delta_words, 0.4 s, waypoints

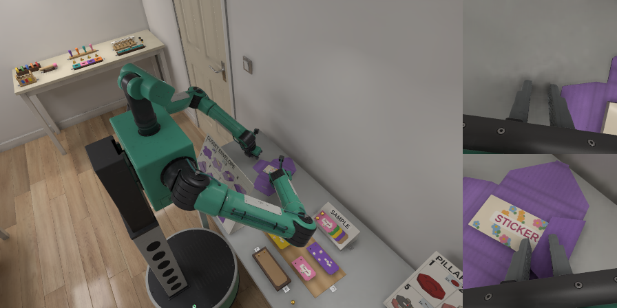R 172 1208 1007, 15 74 66, 99 -13 -7, 24. L 41 1215 1169, 19 94 28, 77 3 -64, 22. Base. Camera 1234, -6 71 70, 100 8 0

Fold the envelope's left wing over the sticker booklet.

R down 8 cw 1 open 1 L down 8 cw 1 B500500500
